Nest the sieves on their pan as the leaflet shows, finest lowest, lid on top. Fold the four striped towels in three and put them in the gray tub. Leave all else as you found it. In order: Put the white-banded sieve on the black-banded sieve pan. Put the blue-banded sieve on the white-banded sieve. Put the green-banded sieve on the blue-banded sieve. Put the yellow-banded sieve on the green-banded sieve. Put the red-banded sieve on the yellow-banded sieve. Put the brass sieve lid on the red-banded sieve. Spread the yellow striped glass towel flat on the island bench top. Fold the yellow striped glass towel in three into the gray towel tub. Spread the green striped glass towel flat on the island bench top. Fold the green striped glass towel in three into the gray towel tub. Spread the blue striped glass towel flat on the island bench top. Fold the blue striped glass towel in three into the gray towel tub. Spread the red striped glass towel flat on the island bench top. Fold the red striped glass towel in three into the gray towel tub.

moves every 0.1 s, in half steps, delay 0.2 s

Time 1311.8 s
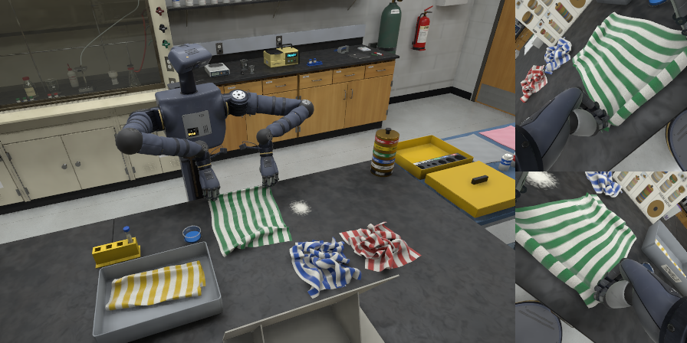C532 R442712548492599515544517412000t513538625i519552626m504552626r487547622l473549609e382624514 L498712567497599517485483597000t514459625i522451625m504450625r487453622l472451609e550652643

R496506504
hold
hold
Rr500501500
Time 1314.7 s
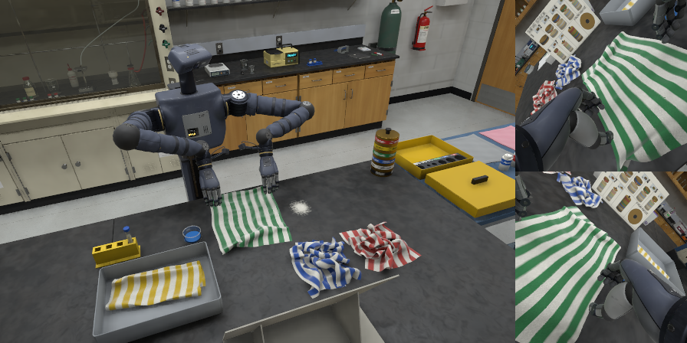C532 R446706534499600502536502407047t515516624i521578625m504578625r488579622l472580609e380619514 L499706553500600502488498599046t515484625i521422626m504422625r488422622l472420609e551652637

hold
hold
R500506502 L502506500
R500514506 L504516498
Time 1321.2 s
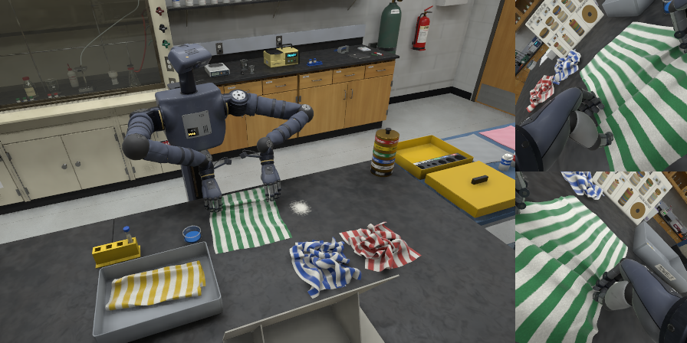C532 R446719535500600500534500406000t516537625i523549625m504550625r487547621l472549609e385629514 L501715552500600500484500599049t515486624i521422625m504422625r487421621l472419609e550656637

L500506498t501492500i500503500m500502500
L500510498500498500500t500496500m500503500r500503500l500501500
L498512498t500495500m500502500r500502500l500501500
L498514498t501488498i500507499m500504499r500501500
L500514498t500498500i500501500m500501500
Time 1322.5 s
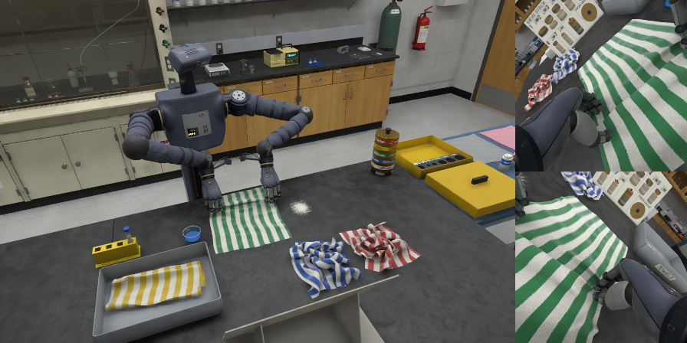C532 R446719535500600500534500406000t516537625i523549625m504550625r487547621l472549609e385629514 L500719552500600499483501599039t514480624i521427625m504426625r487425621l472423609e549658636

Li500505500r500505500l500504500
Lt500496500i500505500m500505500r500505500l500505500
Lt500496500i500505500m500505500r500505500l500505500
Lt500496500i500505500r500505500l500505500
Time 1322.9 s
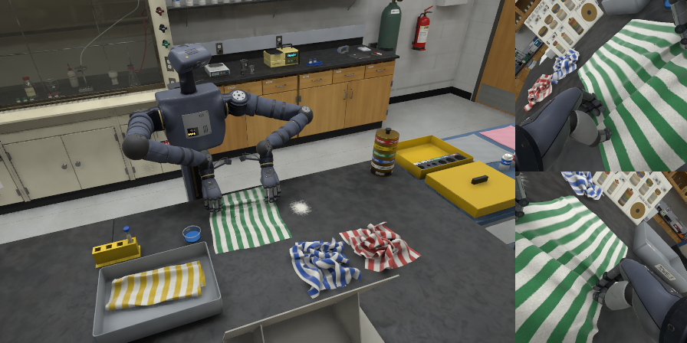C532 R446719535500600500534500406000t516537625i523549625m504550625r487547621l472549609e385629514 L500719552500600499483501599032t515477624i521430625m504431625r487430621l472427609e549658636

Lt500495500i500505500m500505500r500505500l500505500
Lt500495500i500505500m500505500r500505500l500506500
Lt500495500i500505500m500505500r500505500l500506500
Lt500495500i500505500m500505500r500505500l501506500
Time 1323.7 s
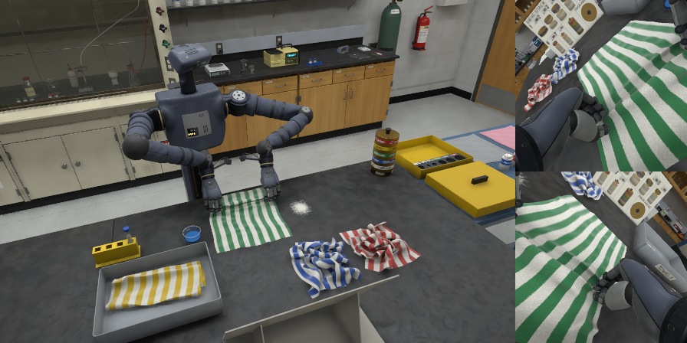C532 R446719535500600500534500406000t516537625i523549625m504550625r487547621l472549609e385629514 L500719552500600500483500599010t514468625i521443625m504443625r487443622l473442610e549658636

Lt501493500i500505500m500505500r500505500l500506500
Lt501492499i500506499m500505500r500505500l500505499
Li500506499m500505500r500505500
Lt501490497i499504498m500502499
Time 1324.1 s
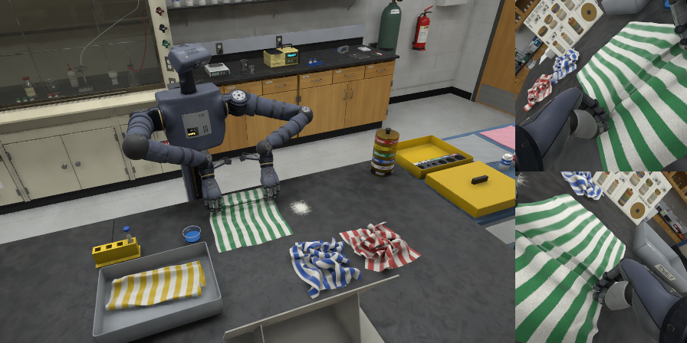C532 R446719535500600500534500406000t516538625i523549625m504550625r487547621l472549609e385629514 L500719552500600500483500599002t514465626i521447626m504448626r487449622l472449610e549658636

Lt502482494i499509497m500503498
Lt503474490i498512495m500505496
Lt503473489i499514494m501507496
hold
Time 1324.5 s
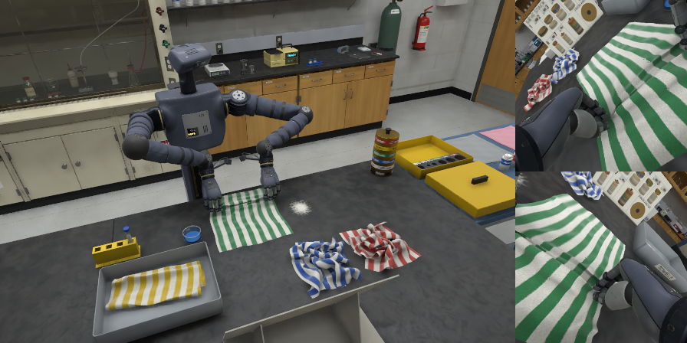C532 R446719535500600500534500406000t516538625i523549625m504550625r487547621l472549609e385629514 L500719552500600500483500599000t515463625i521448626m504449626r487453622l472451609e549658636

hold
Lt502474490
hold
L500506500
R500498498 L502500500
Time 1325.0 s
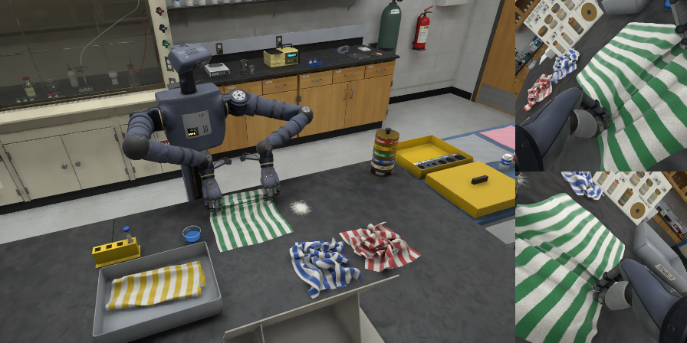C532 R446719535500600500534500406000t516538625i523549625m504550625r487547621l472549609e385629514 L500719552500600500483500599000t516462625i523448626m505449625r487453622l472451609e549658636

R500488496 L502490498
R500470494500502500500 L502470496500502500500
R500452494 L500452496m500507497
R501438490 L500438494500502500500
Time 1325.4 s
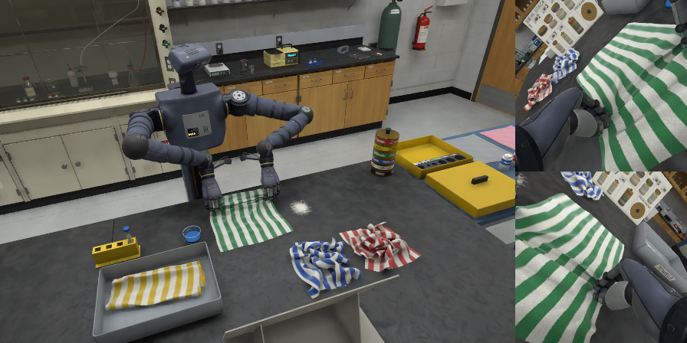C532 R447718535500600500534500406000t516538625i523550625m504550625r487547621l472549609e385629514 L500718551500600500483500599000t516461625i524448626m505449625r487453622l472451609e549657636

R501432484 L503432488500502500500
R504432476498500500500 L503432482498502500500e505468488
R506434472 L504434478
R506434470498500500500 L506436474498502498500
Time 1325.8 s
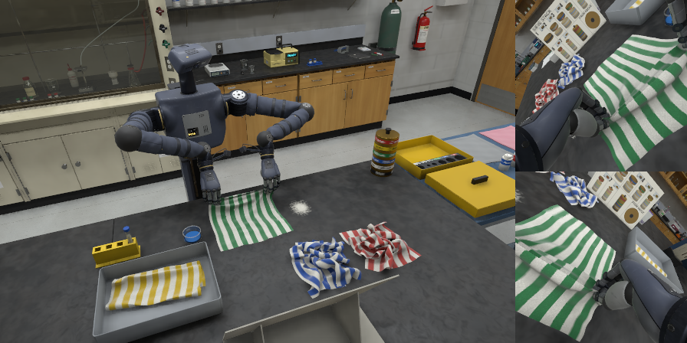C532 R447705532500600500533500406000t516538625i523550625m504550625r487547621l472549609e380620514 L501705550500600500484500599000t516461625i524448626m505449626r487453622l472451609e550653636

R506434468496498500500 L506436474
R506436468 L506436474498500500500
R506436468498500498500 L504436472496500500500
R506436468496500498500m500494497e473464512 L506436472496500500500
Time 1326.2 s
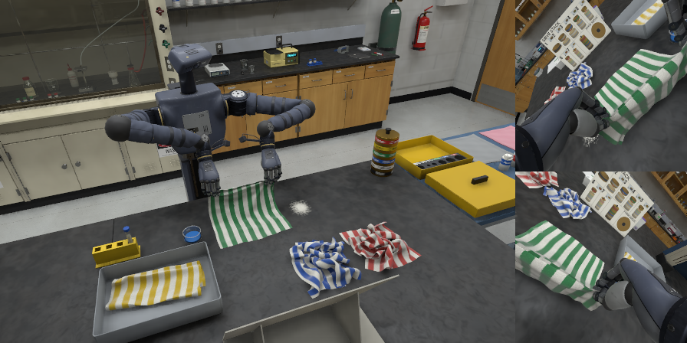C532 R448690526501600498533498406000t516538625i523550625m504550625r487547621l472549609e374610516 L502690544501600498486502599000t516461625i524448626m505449626r487453622l472451609e551647632

R506436466 L506436472i496514494
R506436468498500500500 L506436472496500500500
R506436468496498500500 L506436472
R506436466 L506436472496500500500i498515494
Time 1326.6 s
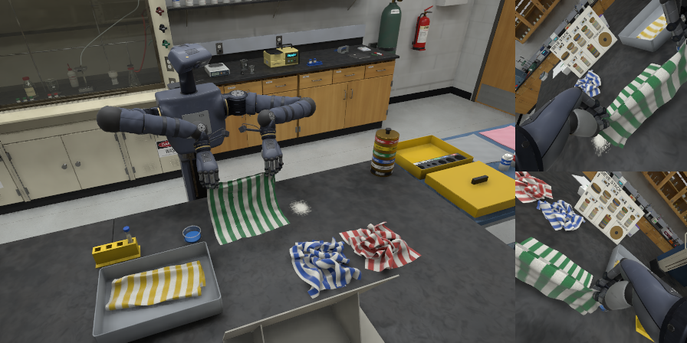C532 R450676519502600496534496406000t516538625i523550625m504550625r487547621l472549609e368603519 L503676538501600496486504599000t516461625i523448626m505449626r487453622l472451609e550643626

R506436466498500498500 L506436472
R504438468496500498500e489492507 L506436474498500498500e494470473
R504436468e489478513 L504436472496500498500e492468473
R505438464496498500500 L504436470
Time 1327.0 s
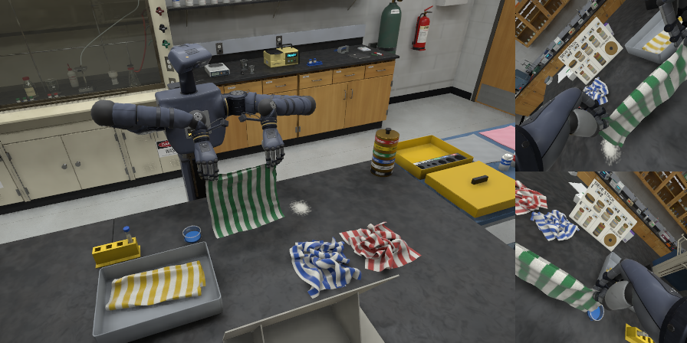C532 R451662511502600494534494406000t516538625i523550625m504549625r487547621l472549609e363599521 L504662532501600494486506599000t515461625i522447626m505449626r487453622l472451609e549638620

R503438462 L500440470496500500500
R495448456498498498500 L493448461
R488456447496498498500 L485456453496500500500
R478472438496498498500 L476470448
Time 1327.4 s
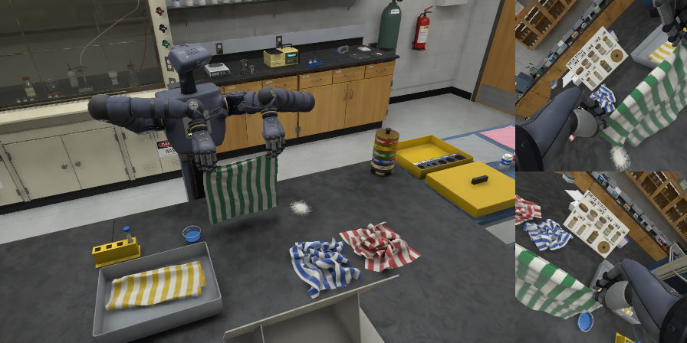C532 R452648504503600492535491407000t516538625i523550625m504550625r487547621l472549609e361595523 L505648525502600491486509599000t515461625i522447626m505449626r487453622l472451609e547632613

R473482436496498498500 L470482446496498498500
R469490436496498500500 L466488443
R469490436496498500500 L466490443496498500500
R469492436496498498500 L466492445496496500500e467488451
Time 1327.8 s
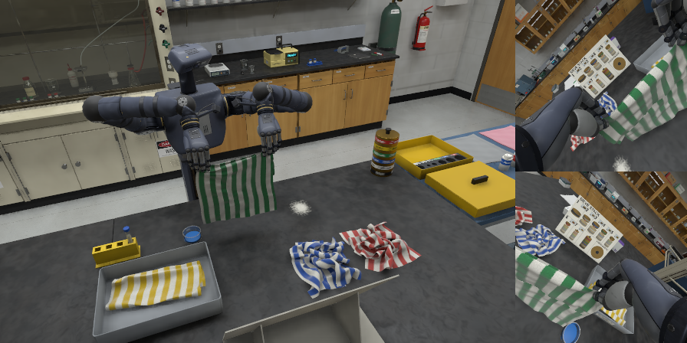C532 R448640491504599490537489408000t516538625i523550625m504550625r487547621l472549609e356596523 L500641514502599489485511598000t515461625i522447626m505449626r487453622l472451609e542628602

R469492436496496498500 L466492445496496500500e465486453
R469492436 L466492445496498500500e463486455
R469492436498498500500 L464492445496498500500
R469492436496498498500 L466492445496498498500
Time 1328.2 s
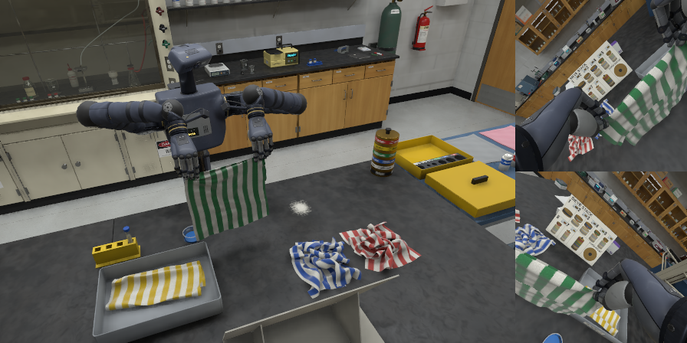C532 R441639476506599487539486409000t516538625i523550625m504550625r487547621l472549609e350600522 L493639502503599487483513598000t515461625i522447626m505449626r487453622l472451609e534625590

R469492436496498498500 L466492443496498498500
R469492436496498498500e492508497 L464492443494498500500
R469492436496496498500 L466492445494498500500
R469490438496496500500 L466492445496498500500
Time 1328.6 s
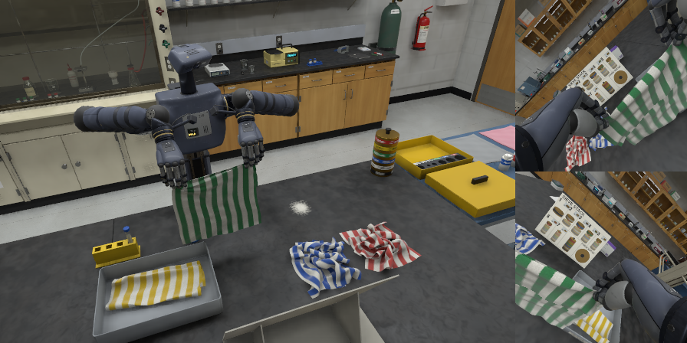C532 R435637462507599486540484410000t516538625i523550625m504550625r487547621l472549609e347604521 L485637489504599485482515597000t515461625i522447626m505449626r487453622l472451609e524622580

R469492438496498500500 L466492445496498500500
R472492442 L469494452496498500500
R475494452498498498500 L475494458496498500500
R484496467 L484496471
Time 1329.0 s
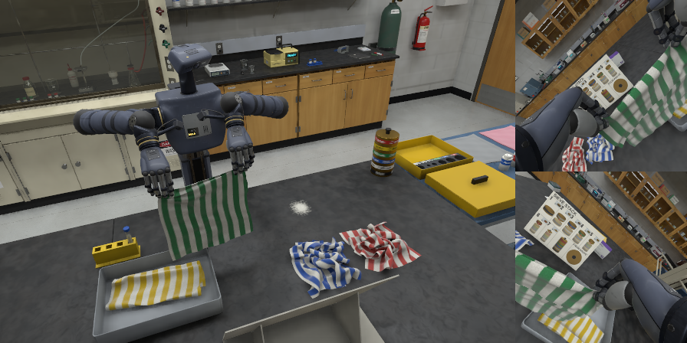C532 R428635447508598484542482411000t516538625i523550625m504550625r487547621l472549609e346606520 L477635477504598483480518596000t515461625i522447626m505449626r487453622l472451609e513621572

R491496481498500500500 L491496483
R497498492
hold
hold
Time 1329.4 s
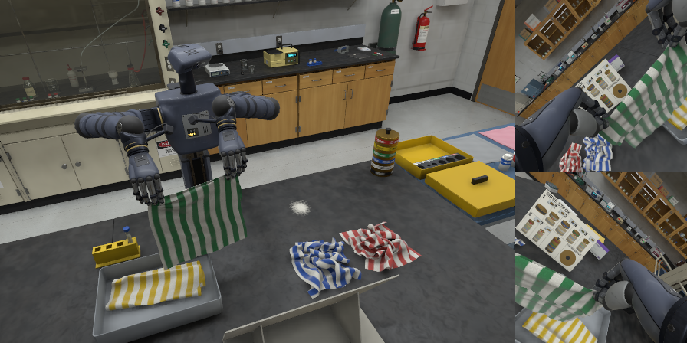C532 R424634439509598483543481412000t516538625i523550625m504550625r487547621l472549609e348608519 L472635469504598481479519596000t515461625i522447626m505449626r487453622l472451609e505620567

hold
L500500500
B500500491
B500500474
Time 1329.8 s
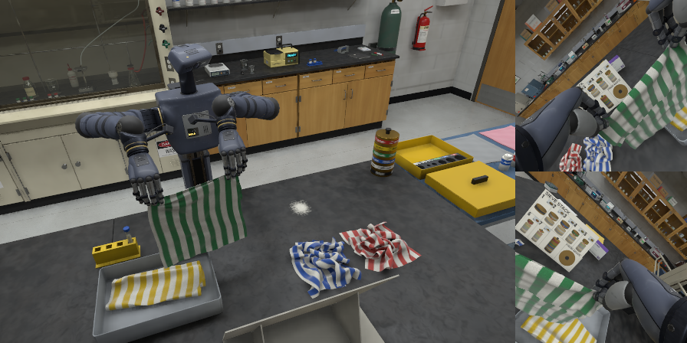C532 R424634439509598483543481412000t516538625i523550625m504550625r487547621l472549609e348608519 L472634469504598481480520596000t515460625i522447626m505449626r487453622l472451609e505620567

R494498500 L496500500 B500500457
B500500445
R488500499 L490498499 B500500441
B500500446
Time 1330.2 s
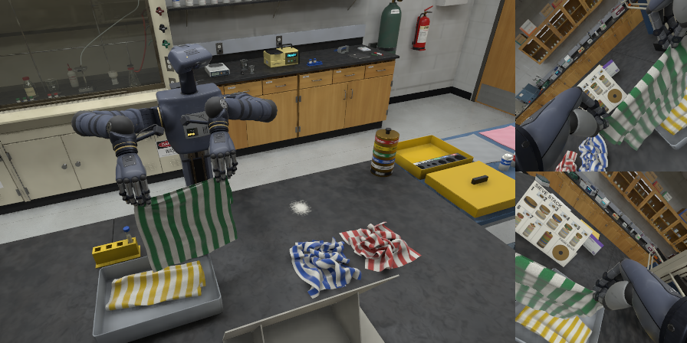C532 R411634439507598482537481409000t516538625i523550625m504550625r487547621l472549609e340608524 L461635465502598481486520597000t516460625i522447626m505449626r487453622l472451609e500620561

B500500459
R508498503 B500500476
R512498501 L512500501
L512500501
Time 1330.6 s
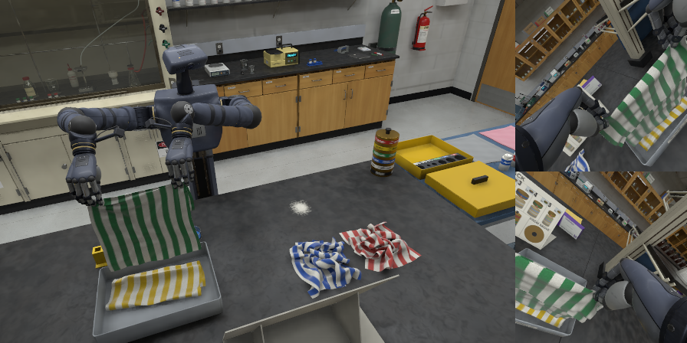C532 R377634441505598481522481404000t516538625i523550625m504550625r487547621l472549609e323609536 L431635459500598481502519598000t516460625i522447626m505449626r487453622l472451609e487620547

hold
R500500500t501523491
hold
hold
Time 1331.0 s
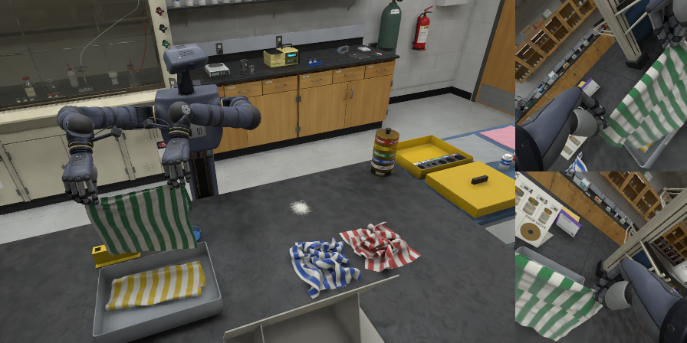C532 R376634442504598481520481404000t516538625i523550625m504550625r487547621l472549609e322608538 L431635459499598480503520598000t516460625i522447626m505449626r487453622l472451609e486620546

hold
hold
hold
hold
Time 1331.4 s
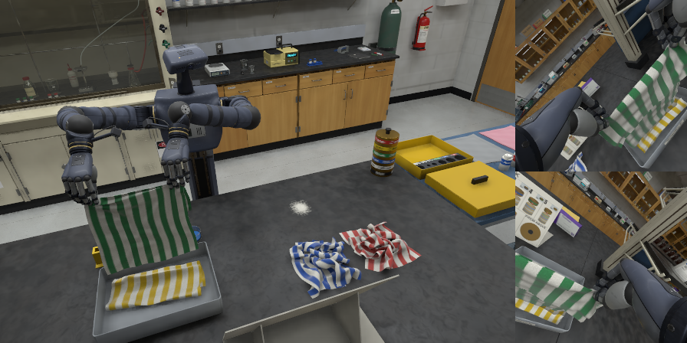C532 R376634442504598481520481404000t516538625i523550625m504550625r487547621l472549609e322608537 L431634459499598480503520598000t516460625i522447626m505449626r487453622l472451609e486620546

hold
hold
hold
hold
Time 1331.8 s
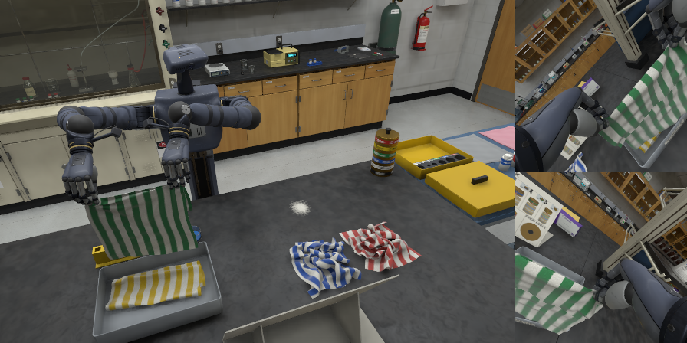C532 R376634442504598481520481404000t516538625i523550625m504550625r487547621l472549609e322608537 L431635459499598480503520598000t516460625i522447626m505449626r487453622l472451609e486620546

hold
hold
hold
hold
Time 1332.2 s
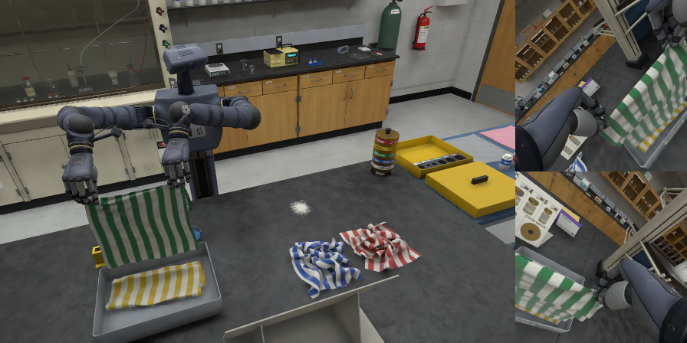C532 R376634442504598481520481404000t516538625i523550625m504550625r487547621l472549609e322608537 L431635459499598480503520598000t516460625i522447626m505449626r487453622l472451609e486620546

hold
hold
hold
hold
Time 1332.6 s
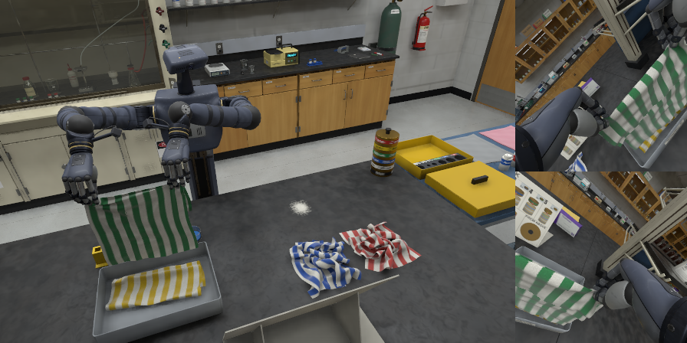C532 R376634442504598481520481404000t516538625i523550625m504550625r487547621l472549609e322608537 L431635459499598480503520598000t516460625i522447626m505449626r487453622l472451609e486620546

hold
hold
hold
hold
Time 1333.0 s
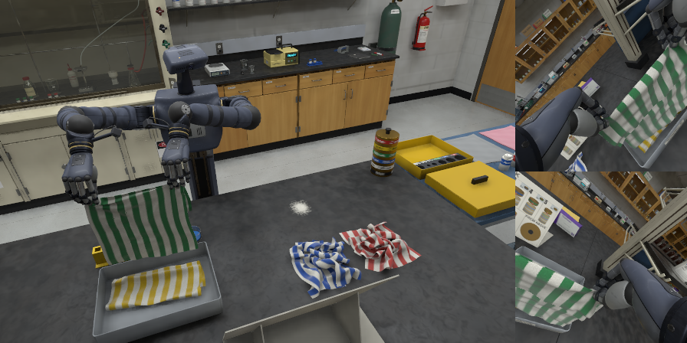C532 R376634442504598481520481404000t516538625i523550625m504550625r487547621l472549609e322608537 L431634459499598480503520598000t516460625i522447626m505449626r487453622l472451609e486620546

hold
hold
hold
hold
